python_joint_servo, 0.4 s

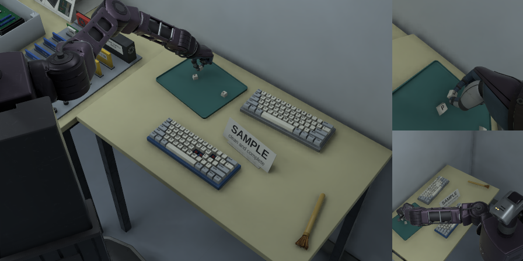R joints 81 28 135 65 -58 -21 -61, 400 -612 44, 0 1 -100, 38 -93 -1, 4, tips 12 27 104, 14 50 105, 5 37 58, -8 34 52, -18 33 47. Torso joints 740. Base. Camera -845 -168 1260, 61 -21 -76, -35 -94 -2
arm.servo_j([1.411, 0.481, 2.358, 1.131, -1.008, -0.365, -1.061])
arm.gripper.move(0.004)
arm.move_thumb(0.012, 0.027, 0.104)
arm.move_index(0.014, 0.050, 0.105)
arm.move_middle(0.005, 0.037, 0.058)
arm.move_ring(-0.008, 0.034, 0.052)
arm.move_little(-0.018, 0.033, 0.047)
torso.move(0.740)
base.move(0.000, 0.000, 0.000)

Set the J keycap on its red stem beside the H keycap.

arm.servo_j([1.368, 0.315, 2.162, 1.707, -0.541, -0.862, -1.433])
arm.gripper.move(0.000)
arm.move_thumb(0.013, 0.035, 0.102)
arm.move_index(0.015, 0.043, 0.103)
arm.move_middle(0.005, 0.037, 0.054)
arm.move_ring(-0.008, 0.034, 0.049)
arm.move_little(-0.018, 0.034, 0.044)
